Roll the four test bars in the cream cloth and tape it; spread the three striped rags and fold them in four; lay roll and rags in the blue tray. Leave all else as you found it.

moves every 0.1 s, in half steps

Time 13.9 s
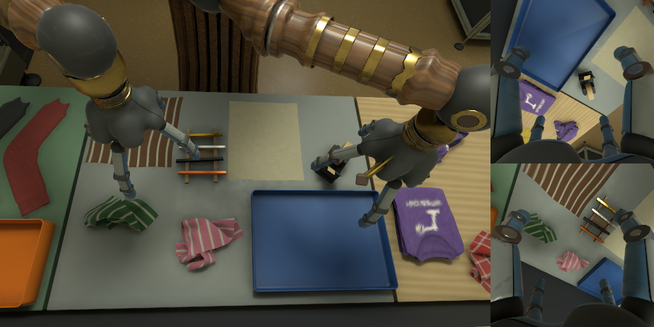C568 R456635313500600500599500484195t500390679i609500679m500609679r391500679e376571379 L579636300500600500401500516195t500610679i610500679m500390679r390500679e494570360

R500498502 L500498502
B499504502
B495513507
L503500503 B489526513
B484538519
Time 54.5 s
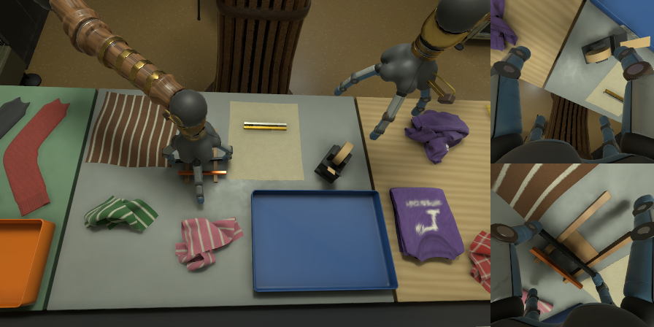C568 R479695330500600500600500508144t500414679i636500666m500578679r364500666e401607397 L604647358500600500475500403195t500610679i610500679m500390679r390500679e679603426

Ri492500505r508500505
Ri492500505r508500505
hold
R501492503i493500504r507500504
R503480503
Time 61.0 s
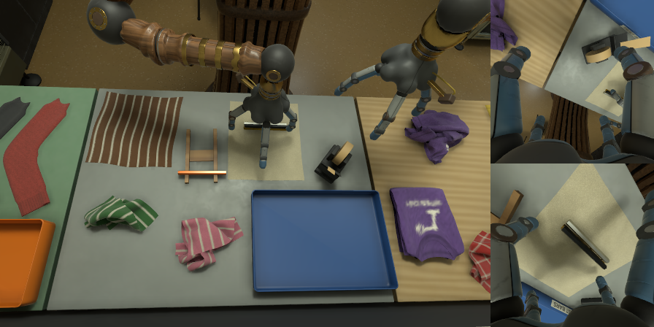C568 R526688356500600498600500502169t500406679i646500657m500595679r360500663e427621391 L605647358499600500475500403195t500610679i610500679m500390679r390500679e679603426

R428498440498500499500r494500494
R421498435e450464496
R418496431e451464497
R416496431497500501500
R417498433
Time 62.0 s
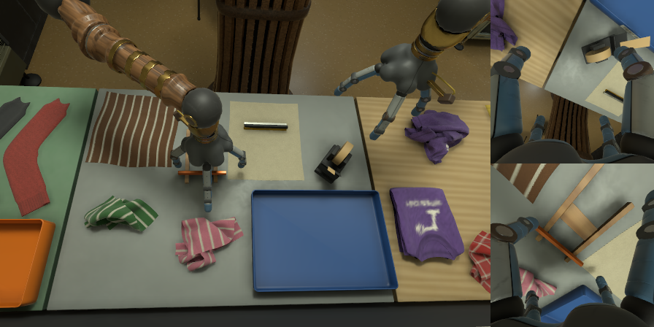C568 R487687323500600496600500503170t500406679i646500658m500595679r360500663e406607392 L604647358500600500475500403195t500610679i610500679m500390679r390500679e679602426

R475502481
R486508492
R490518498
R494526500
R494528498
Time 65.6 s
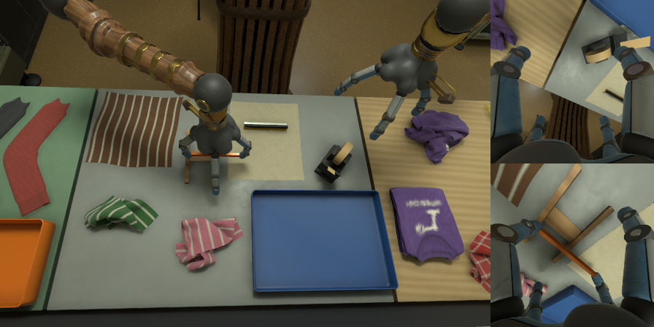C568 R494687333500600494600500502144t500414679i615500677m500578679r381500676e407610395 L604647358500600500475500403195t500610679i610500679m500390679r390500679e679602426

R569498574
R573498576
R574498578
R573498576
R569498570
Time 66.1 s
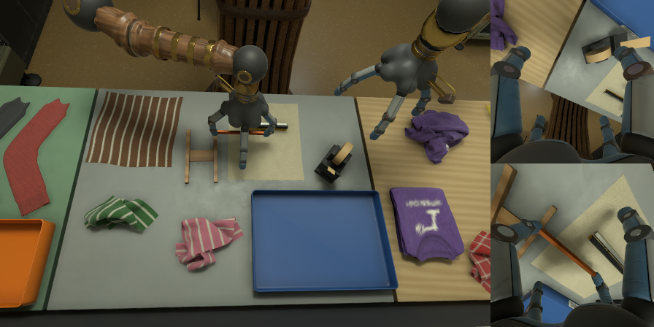C568 R514687354500600494600500502144t500414679i615500677m500578679r383500677e417618396 L604647358500600500475500403195t500610679i610500679m500390679r390500679e679602426

R563498561
R558498554
R547498543501502498500
R539498531
R527502518
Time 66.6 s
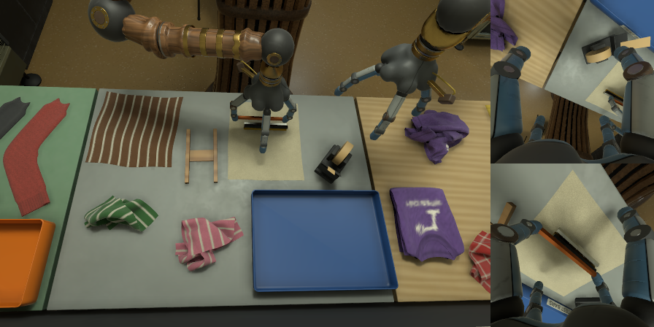C568 R529687366500600495600500501144t500414679i615500677m500578679r383500677e428624395 L605647358500600500475500403195t500610679i610500679m500390679r390500679e679602426

R520508510
R514514504
R512522503500500500500
R510524502
R507520503
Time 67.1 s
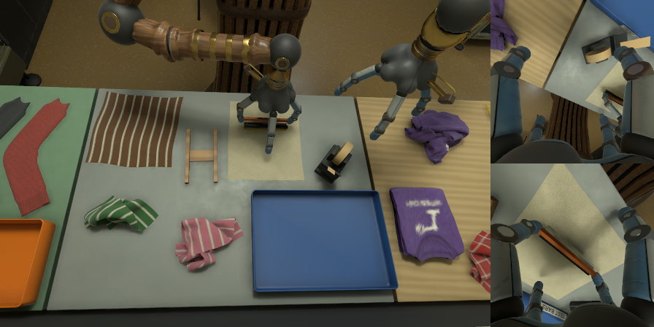C568 R534692367500600495600500501144t500414679i615500677m500578679r383500677e433626395 L604647358500600500475500403195t500610679i610500679m500390679r390500679e679602426

R501514503
hold
hold
hold
R499500502
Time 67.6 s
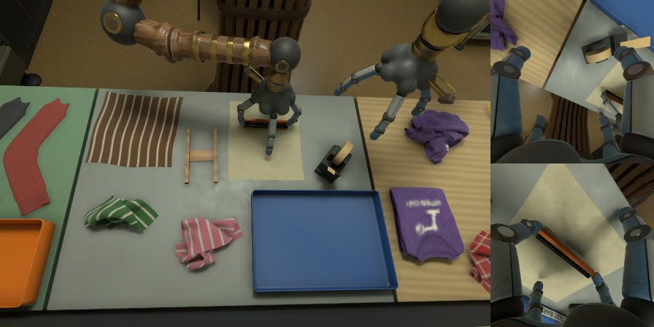C568 R534694367500600495600500501144t500414679i615500677m500578679r383500677e433627396 L604647358500600500475500403195t500610679i610500679m500390679r390500679e679602426

R500504500
R500506500
R497504501
R497502503
hold
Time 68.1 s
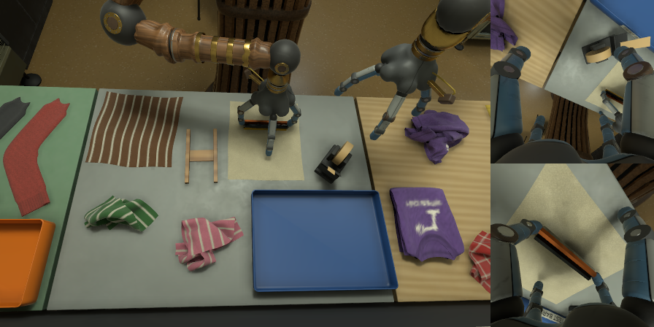C568 R534695367500600495600500501144t500414679i615500677m500578679r383500677e433627396 L604647358500600500475500403195t500610679i610500679m500390679r390500679e679602426

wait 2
Rt500507501m500491500
Rt500499500m500500501
Rm500501500
Rt500499500m500501500
Rt500498500m500502499
Rt500497501m500502500
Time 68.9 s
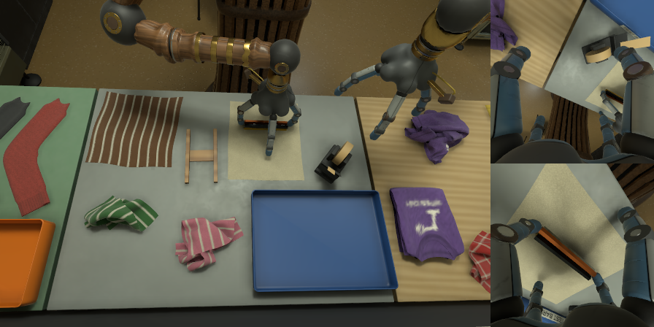C568 R534695367500600495600500501149t500411679i615500677m500580679r383500677e433627396 L604647358500600500475500403195t500610679i610500679m500390679r390500679e679602426

Rt500491501i513500494m500510500r488500493
Rt500491500i519500489m500514500r483500490
Rt500494499i522500486r483500490
Rt500499499i517500488r484500489
Ri512500491r488500490
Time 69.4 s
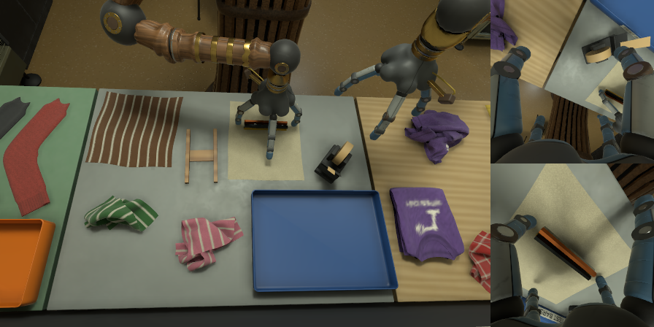C568 R534695367500600495600500501173t500402679i639500664m500594679r363500665e433627396 L604647358500600500475500403195t500610679i610500679m500390679r390500679e679602426

R499500502t500502500i506500495r492500493
Rt500503500i503500497r495500496
Rr497500497
Ri503500497r496500496
R497496501i504500496 L497500503500496500500
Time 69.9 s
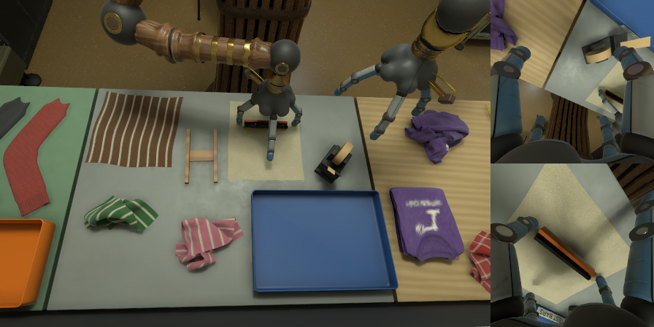C568 R534695367500600495600500501170t500405679i643500661m500595679r356500659e433627396 L604647358500600500475500403195t500610679i610500679m500390679r390500679e679602426

R497490501 L496502505501490498500e502496494
R497484501i505500496 L493504506499482497500e508486490
R497480503502500501500 L491504507498476499500e512478488
R497478503i503500497 L489506506500472500500e514476486
R497478503 L489508506500472500500e513474484
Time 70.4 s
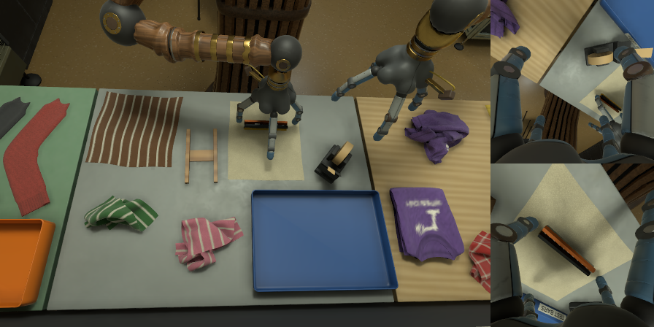C568 R534691367500600496600500501169t500405679i646500657m500595679r354500657e433627395 L603649359501600500493500400195t500610679i610500679m500390679r390500679e681598424

R497480503 L486508507500476500500e510478487
R497484503503500499500 L488508508500480500500e506484490
R497488503503498499500 L488508508500478500500e507482488
R497492503500496500500 L488508508500470500500e513468479
R494492504500494500500 L486506507500464500500e516462476
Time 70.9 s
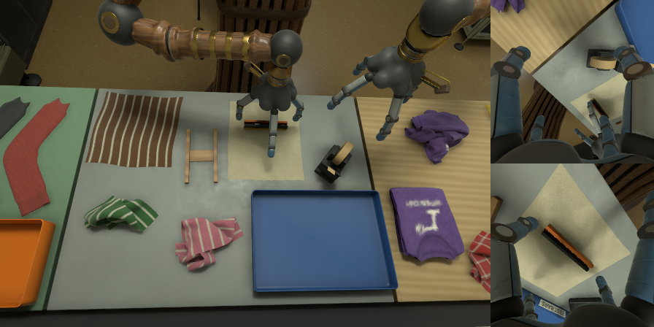C568 R533688368500600497600500502169t500405679i646500657m500595679r354500657e432626394 L601651361501600500514500401195t500610679i610500679m500390679r390500679e684592420

R494494504500492500500 L488506508499464502500e504482486
R492496503500492500500 L487508510499466502500e493512501
R494496504502494501500 L485508509500466500500
R494494504502494501500 L485508509500466500500e487520499
R492494503500494500500 L486508507500466500500e496498490
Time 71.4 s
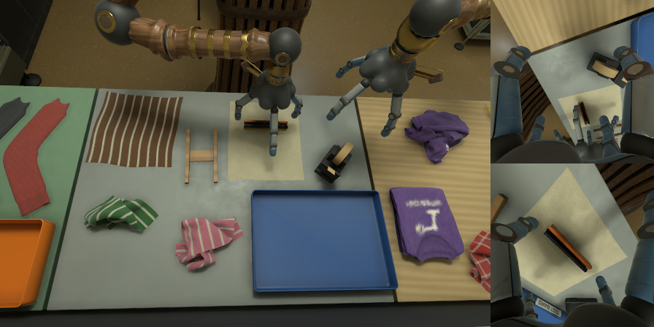C568 R532686368500600497600500509169t500405679i646500657m500595679r354500657e431624393 L597654362500600500550500413195t500610679i610500679m500390679r390500679e683593419

R491496505500494500500 L484508508500468500500e496496488
R491496507500494500500 L484510508500470500500e491514496
R490496504500494500500 L485510509500470500500
R490494504500494500500 L485508509500470500500e487520499
R489494506502494501500 L483508510500472500500e496498488
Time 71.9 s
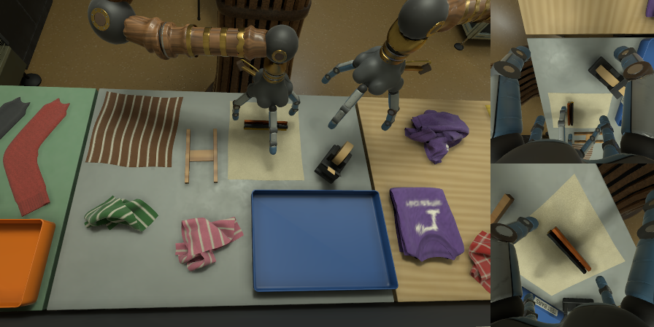C568 R530685369500600497599500515169t500405679i646500657m500595679r354500657e428622392 L593657364500600500574500432195t500610679i610500679m500390679r390500679e681597419

R489496506502494501500 L483510510500472500500e498494484
R489498506 L484510508498472499500
R489496506500496500500 L484510508498474499500
R489494506500494500500 L483510510500476500500e486518498
R487496505500494500500 L483510510500476500500e495498487
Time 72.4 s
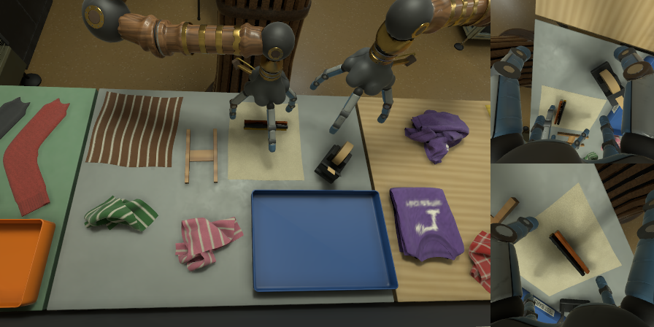C568 R527684371500600498598501520169t500405679i646500657m500595679r354500657e426621392 L589660366500600500588500453195t500610679i610500679m500390679r390500679e679599418

R487498505500496500500 L483510510500476500500e496494483
R487496505503496499500 L483510510500476500500
R486496507503496499500 L481510509500478500500
R488496508500496500500 L483510510500478500500
R488496508500496500500 L483510510500480500500
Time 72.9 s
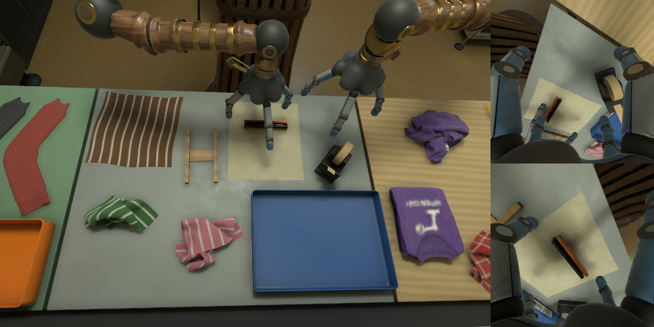C568 R524684372500600499597500524169t500405679i646500657m500595679r354500657e422619392 L585663368500600500597500474195t500610679i610500679m500390679r390500679e676603417

R487496505500496500500 L483510510500480500500e486514496
R487498505500496500500 L481510509500480500500e494496482
R486498507500496500500 L484510508500482500500e497494481
R486498507 L484510508500482500500e490508492
R486496507500496500500 L483508510500482500500
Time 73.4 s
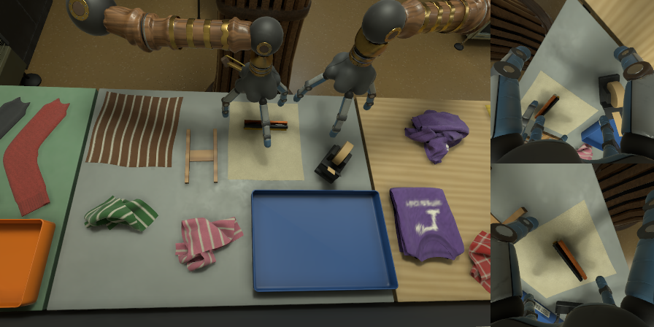C568 R521683373500600499596500527169t500405679i646500657m500595679r354500657e419617393 L581666370501600500600499493195t500610679i610500679m500390679r390500679e674604415

R486496507 L482508512500484500500
R486498507502498501500 L483510510500486500500
R486498507502498501500 L484510508498486499500
R486498507500496500500 L485508509498486499500
R486498507 L485508509500486500500
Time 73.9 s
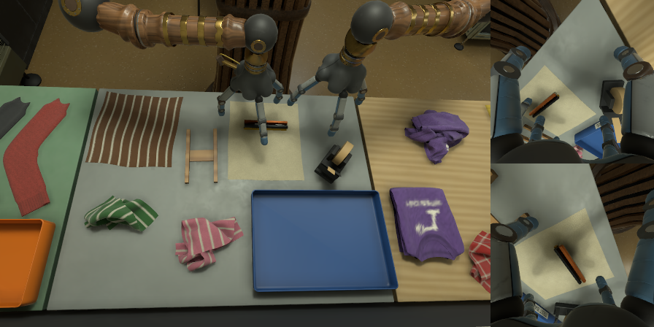C568 R517683375500600499595500530169t500405679i646500657m500595679r354500657e415615394 L576669372501600500600499508195t500610679i610500679m500390679r390500679e669610416

R489496506500498500500 L484510508500486500500
R489496506 L484510508500488500500
R487498505502498501500 L485508509500488500500e492504492
R487498505 L485508509500488500500e497496486
R489498506500498500500 L488508508500490500500e498494484
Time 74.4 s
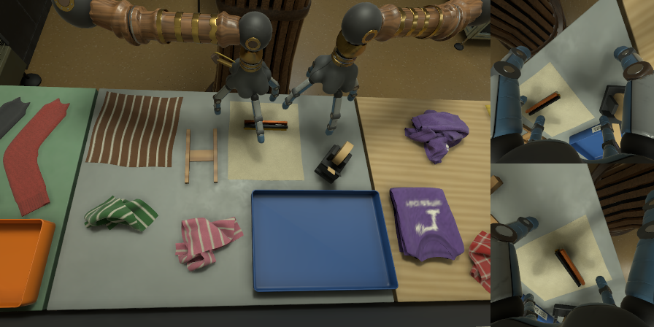C568 R514682376500600500595500532169t500405679i646500657m500595679r354500657e412614394 L572672374501600500598499520195t500610679i610500679m500390679r390500679e666613416

R488498508500496500500 L486506507500492500500e496500488
R488498508 L486506507500492500500e492506494
R489498506 L488506508500492500500
R490498504 L488506508500492500500
R491498507500498500500 L489506506500492500500
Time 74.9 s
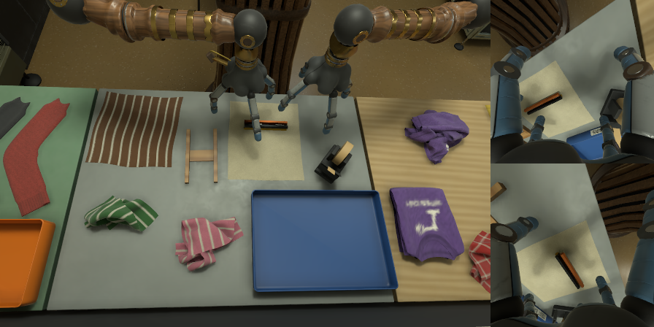C568 R512682377500600500594500533169t500405679i646500657m500595679r354500657e409612395 L569674376501600500596499527195t500610679i610500679m500390679r390500679e664614415

R491500507 L489506506500494500500
R491500505 L491506507499496502500
R491498505 L491504507497496501500
R491498505 L491504507498496499500
R491498505500498500500 L491504507500496500500
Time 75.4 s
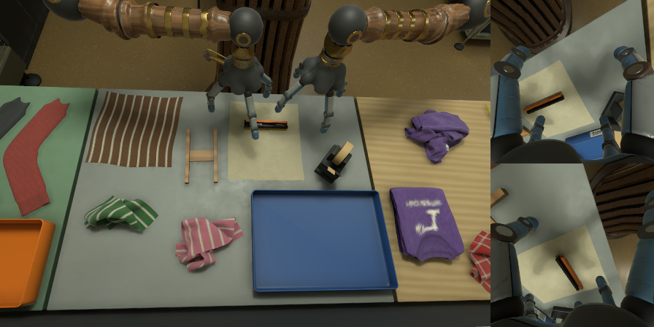C568 R509682378500600500594500534169t500405679i646500657m500595679r354500657e407611397 L566676377500600500595500532195t500610679i610500679m500390679r390500679e662617415

R494498504 L491504505
R494498504 L494504504500498500500
R494500504 L494502504
R496500505 L493502506500498500500
R497498503
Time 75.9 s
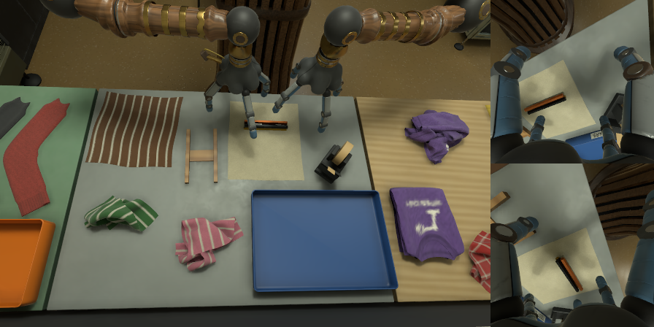C568 R508682379500600500594500535169t500405679i646500657m500595679r354500657e405610397 L565677378500600500594500535195t500610679i610500679m500390679r390500679e660618416

hold
hold
R499500502
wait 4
L502500501
hold
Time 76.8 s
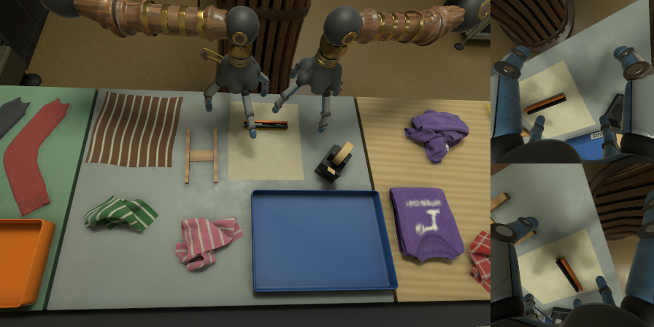C568 R507682379500600500594500535169t500405679i646500657m500595679r354500657e405610397 L565677378500600500594500535195t500610679i610500679m500390679r390500679e660618416

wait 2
Rt500495499i502500498m500507498r498500498
Rt500490497i494500505r506500505
Rt500490497i494500505m500507498r506500505
Rt500490497i494500505m500507498r506500505
Rt500490496i494500505m500507498r506500505
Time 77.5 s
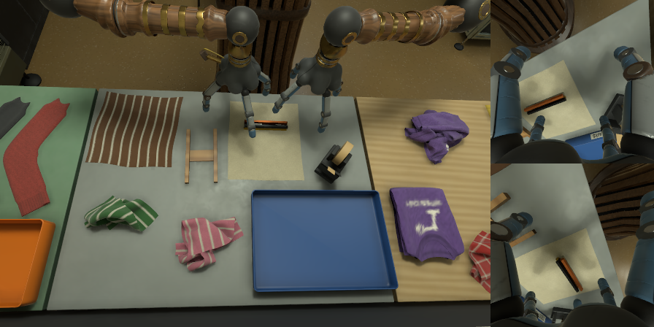C568 R507682379500600500594500535189t500394676i641500661m500603677r359500662e405610397 L565677378500600500594500535195t500610679i610500679m500390679r390500679e661618416

Rt500490496i494500505m500507498r506500505
Rt500490496i494500505m500507498r506500505
Rt500491495i494500504m500507497r506500504
Rt500491495i494500504m500507497r506500504
Rt500491495i494500504m500507497r506500504
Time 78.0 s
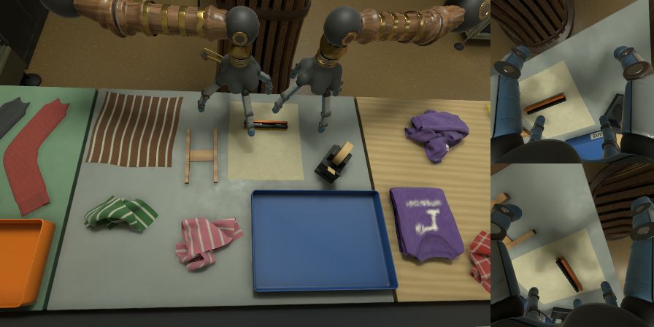C568 R507682379500600500594500535195t500378669i632500668m500614673r368500668e405610397 L565677378500600500594500535195t500610679i610500679m500390679r390500679e661618416

Ri493500504m500507497r507500504
Rt500494497i493500504m500507497r507500504
Rt500490495i493500504m500507497r507500504 Lt500511495i499500499m500489495r500500499
Rt500489493i493500504m500507496r507500504 Lt500518489i485500504m500488494r515500504
Ri493500504m500507497r507500503 Lt500520488m500487494
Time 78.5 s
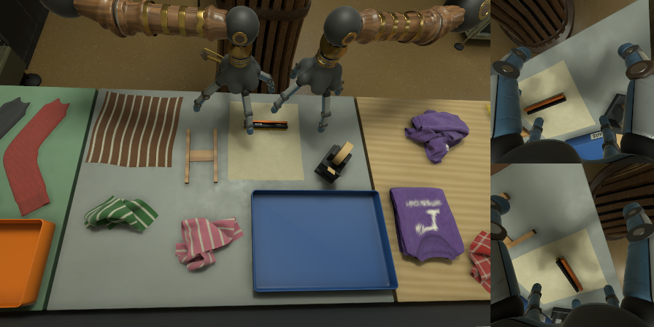C568 R507682379500600500594500535195t500364661i622500674m500624669r378500674e405610397 L565677378500600500594500535195t500620674i606500679m500383675r394500679e661618416

Rt500496497i493500503m500506497r507500503 Lt500520487i485500504m500489494r515500504
Ri493500503m500504498r507500503 Lt500515489i485500503m500489493r515500503
Ri493500503m500504498r507500503 Li485500502m500491494r514500502
Ri493500503r507500503 Li485500502m500492494r513500502
Ri493500503m500503498r507500503 Li485500501m500491493r511500502
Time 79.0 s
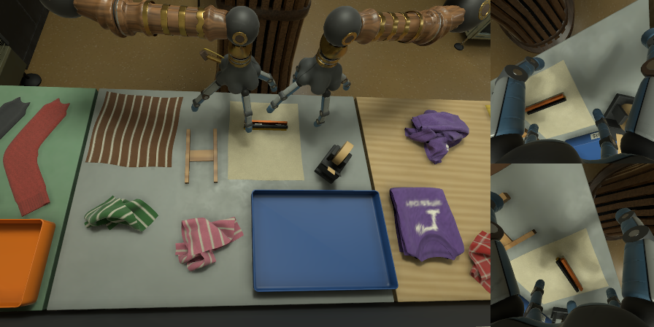C568 R507682379500600500594500535195t500360658i613500678m500631665r388500679e405610397 L565677378500600500594500535195t500641659i584500684m500368667r416500684e661618416

Ri493500503m500503498r507500503 Li485500501m500492494r509500502
Ri493500503r507500502 Li485500500m500495496r510500502
Rt500499500i493500502m500502499r507500502 Li485500499r510500501
Ri493500502m500502499r507500502 Li487500499r511500501
Ri493500502m500502499r507500502 Li490500499r511500501
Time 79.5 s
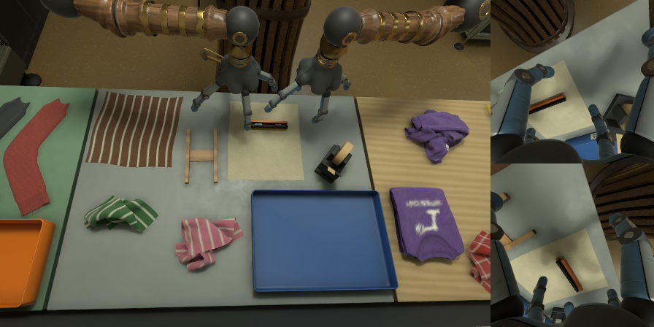C568 R507682379500600500594500535195t500359658i601500683m500634664r399500683e405610397 L565677378500600500594500535195t500642658i559500685m500360661r432500687e661618416

Ri493500502m500502499r507500502 L499500502i492500498r510500501
R499502502i493500502m500502499r507500502 L498502504r511500500
R499504502i493500502m500502499r507500502 L496506505i496500498r512500500
R500506504i493500502m500502499r507500501 L496512505i496500498r512500499
R500508504i493500501m500502499r507500501 L494514504i496500498r511500499
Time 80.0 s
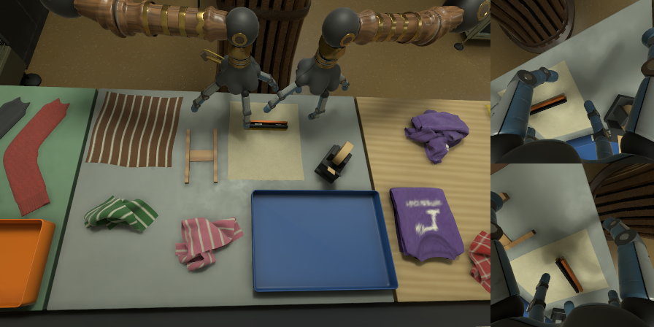C568 R507683379500600500594500535195t500359658i591500686m500637662r410500685e405610397 L564679378500600500594500535195t500642658i550500682m500360660r449500688e660618416

R500510504i493500501m500502499r507500501 L493516506i496500498r511500499
R498510504i493500501m500502499r507500501 L495516507i496500498r511500499
R498512504i493500501m500502499r507500501 L495518507r511500498
R500512504i493500501r507500501 L493520506r511500498
R500512504i493500501r507500501 L491520507r511500498
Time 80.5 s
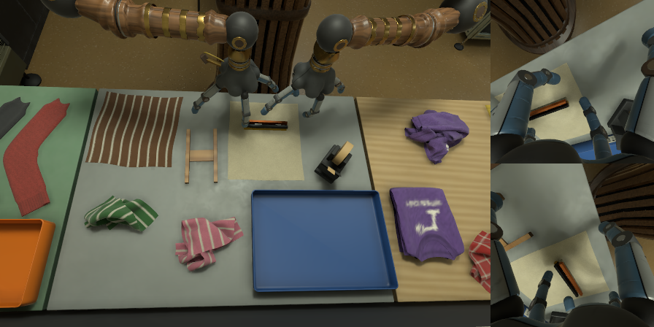C568 R507686380500600500594500535195t500359658i580500687m500640661r420500687e405611398 L562684379500600500594500535195t500642658i545500679m500360660r466500685e659620416

R500512504i493500501r507500501 L492520508r510500498
R500512504i493500500r507500500 L493518506r511500497
R500510504i493500500r507500500 L494516504r511500496
R501508503i494500500r507500500 L493516506r511500496
R501508503i494500500r507500500 L495514507r509500497
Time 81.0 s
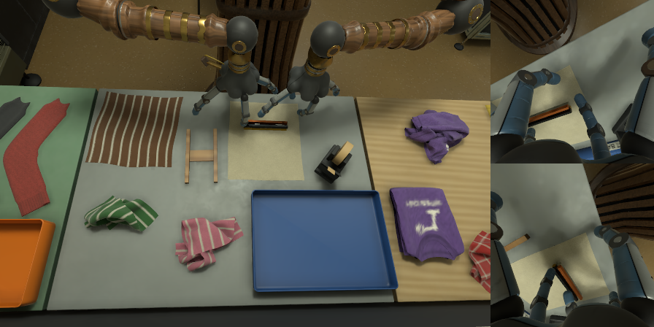C568 R507689380500600500594500535195t500359658i571500688m500640660r429500687e405611399 L561689380500600500594500535195t500642658i545500679m500360660r480500681e658621416

R498508504r507500500 L496510505
R498508504i497500500r504500500 L497506503
R498508504i498500500
Ri498500499
hold
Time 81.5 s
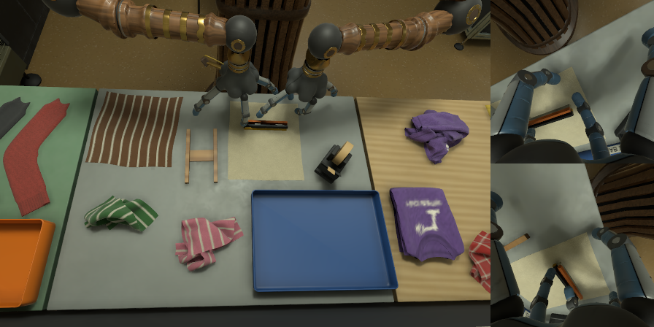C568 R507690380501600498594500535195t500359658i566500688m500640660r431500687e405611399 L560691381500600500594500535195t500642658i545500679m500360660r488500679e657621417

Ri498500499
Ri497500499r502500500
Ri497500499
Ri497500499
Ri497500499
Ri497500499
Ri497500499
Ri497500499r502500500
Ri497500499
R498504504i497500499
R498494504i497500499
R498482504i497500499
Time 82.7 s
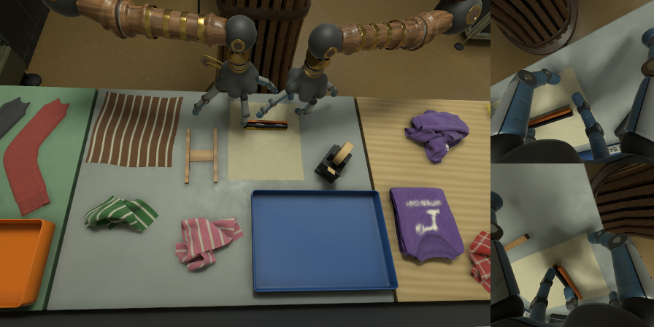C568 R507689380501600499594500535195t500359658i555500684m500640660r431500687e405611399 L560691381500600500594500535195t500642658i545500679m500360660r488500679e657621417

R501472503i497500499r501500500
R501472503i497500499
R499484502
R500494500i498500499
Ri498500499
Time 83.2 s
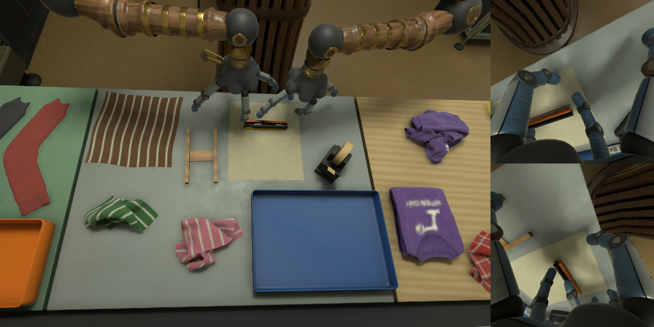C568 R507684380500600500594500535195t500359658i551500682m500640660r432500687e405610398 L560691381500600500594500535195t500642658i545500679m500360660r488500679e657621417

Ri498500499
Ri498500499r497500499
Ri498500499r507500500
Ri498500499r504500501
Ri498500499r503500501
Ri498500499r504500501
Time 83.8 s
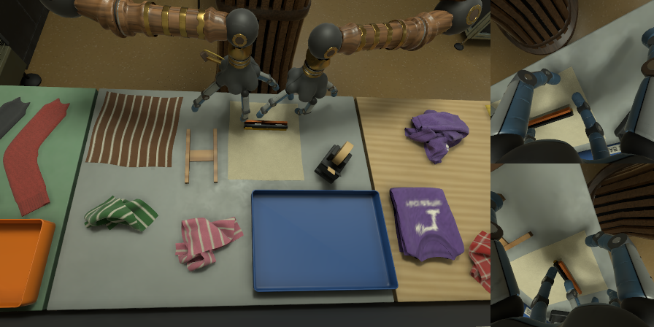C568 R507684380500600500594500535195t500359658i547500681m500640660r435500687e405610398 L560691381500600500594500535195t500642658i545500679m500360660r488500679e657621417

Ri498500499r505500500
Ri498500499r506500500
Rr506500500
Ri499500499r505500500
Rr505500500
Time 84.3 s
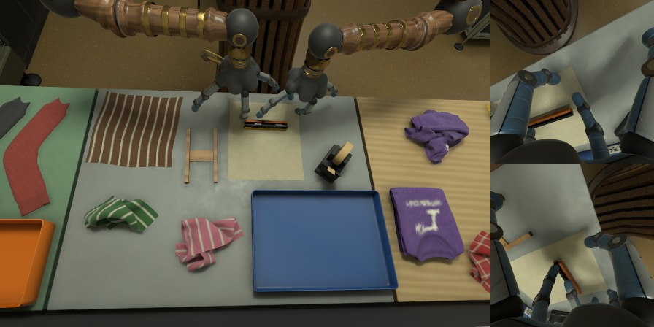C568 R507684380500600500594500535195t500359658i545500679m500640660r442500687e405610398 L560691381500600500594500535195t500642658i545500679m500360660r488500679e657621417

Rr505500500
Rr505500500
Rr505500500
Rr505500500 L499500502
Rr506500499 L499504502500504500500
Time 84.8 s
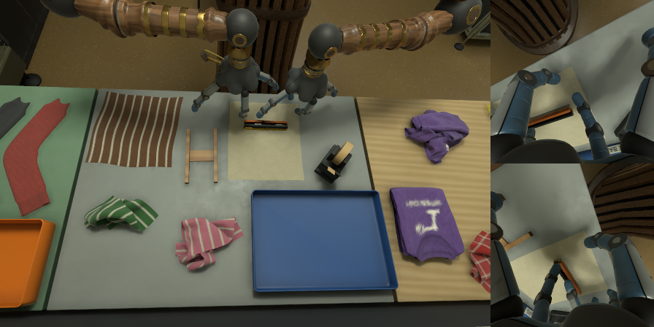C568 R507684380500600500594500535195t500359658i545500679m500640660r449500687e405610398 L560691381500600500594500535195t500642658i545500679m500360660r488500679e657621417

R501500503r506500499 L500508500500508500500
R502502501500502500500r506500499 L500512500500510500500
R502504501r505500500 L500514500500512500500
R502504501500502500500r504500500 L500516500500514500500
R502504501500504500500r505500499 L500516500500514500500
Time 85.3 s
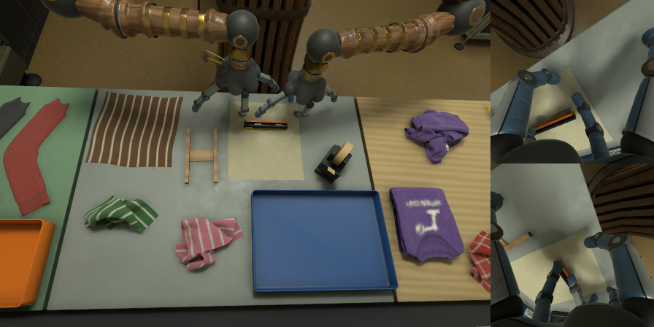C568 R507685380500600500594500534195t500359658i545500679m500640660r458500687e405611398 L560694381500600500596499526195t500642658i545500679m500360660r488500679e657620414

R502504501r506500499 L500516500500512500500
R502504501r505500499 L498514499500512500500e500500496
Rr505500499 L497512501500510500500
R500500500500502500500r505500499 L499508502500508500500
R500500500r505500499 L502508501i501500500
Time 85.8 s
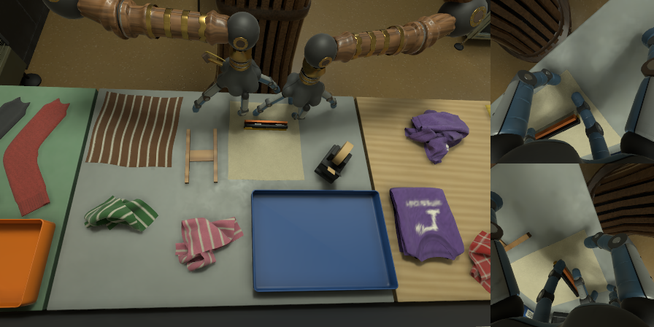C568 R508686380500600500595500532195t500359658i545500679m500640660r465500685e406611398 L559697380501600501599499515195t500642658i544500678m500360660r489500678e657619412

Rr505500499 Lr496499502
Rr505500499 Lr494499503
Rr505500499 Lr492499504
Rr505500499 Lr489499505
Rr505500499 Lr487499506
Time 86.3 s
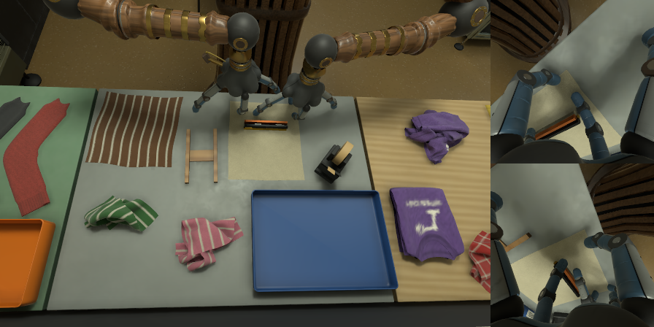C568 R508686380500600500595500532195t500359658i545500679m500640660r472500684e406611398 L559697380500600501599500514195t500642658i544499678m500360660r490500678e657619412

R499500502r505500499 Lr486499506
R499506502r505500498
R502512501r506500498
R502516501r505500498 L500506500r488499506
R499520502r505500499
